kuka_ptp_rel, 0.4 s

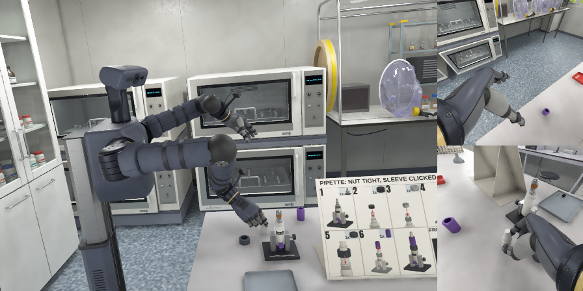R joints 97 17 -132 111 -136 85 7, 539 -114 950, 49 22 -84, 42 -91 1, 10, tips 15 29 124, 15 63 126, 6 45 63, -10 43 55, -22 42 51. L joints 106 23 -84 110 62 -115 153, 544 71 1244, 49 -23 -84, -42 -91 0, 96, tips 15 12 123, 21 -106 124, 4 -106 125, -13 -107 122, -28 -104 102. Torso joints 777. Base. Camera 326 -1211 1554, 6 97 -25, 99 -9 -8

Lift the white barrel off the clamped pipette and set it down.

R: PTP_REL {A1 -0.06, A2 -0.03, A3 -0.02, A4 -0.10, A5 -0.03, A6 -0.04, A7 -0.02}
R: GRIP(17.6)
R: SET_thumb({thumb_x -0.3, thumb_y -11.1, thumb_z 1.2})
R: SET_index({index_x -0.5, index_y 12.2, index_z 1.3})
